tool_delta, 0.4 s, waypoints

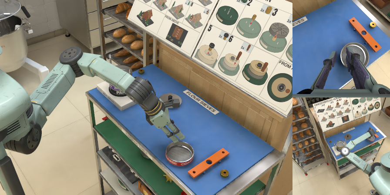R 112 877 882, 55 83 4, 7 1 -100, 28. Camera 962, 0 63 78, 100 0 0

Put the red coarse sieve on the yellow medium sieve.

R487501536500500500500
